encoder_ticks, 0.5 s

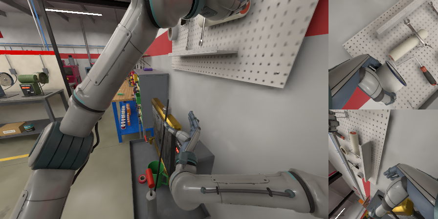R joints 120 28 69 122 -41 114 -13, 546 37 613, 70 62 37, 60 -78 17, 93, tips 16 -10 122, 22 103 119, 4 105 123, -13 105 120, -28 102 98. L joints 123 16 125 67 64 46 10, 537 -66 999, 41 -47 78, -52 58 63, 74, tips 17 -2 123, 21 -92 122, 3 -91 123, -12 -89 119, -28 -92 103. Torso joints 833. Head 11 23. Camera 142 18 822, 90 18 -39, 19 -98 0
3414,2365,2834,3442,1581,3341,1895,93,16,-10,122,22,103,119,4,105,123,-13,105,120,-28,102,98,3446,2231,3472,2806,2780,2577,2163,74,17,-2,123,21,-92,122,3,-91,123,-12,-89,119,-28,-92,103,833,2173,2308

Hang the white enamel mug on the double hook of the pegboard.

3414,2364,2833,3442,1580,3342,1895,93,15,-11,122,22,103,119,4,105,123,-12,106,120,-28,101,99,3474,2182,3494,2770,2789,2585,2239,60,17,-41,115,20,-71,123,4,-74,121,-12,-83,119,-28,-92,103,833,2172,2307
